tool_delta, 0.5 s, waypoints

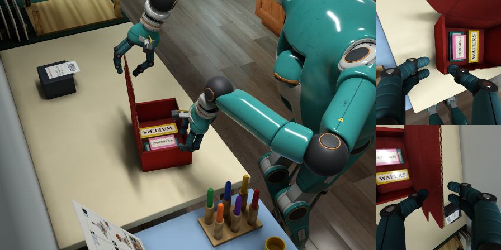R -167 743 1059, -45 88 -11, -86 -47 -20, 32, tips 0 -25 146, 12 23 147, -12 24 147. L -5 883 917, -36 91 22, -13 -28 95, 30, tips 0 25 145, 12 -23 146, -12 -22 146. Base. Camera 1039, 0 67 74, 100 -1 0

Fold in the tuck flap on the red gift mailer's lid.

R501498502499500500499t500500500i500500500m500500500 L503524555498505501502t500500500i500498501m500498501 B500500500
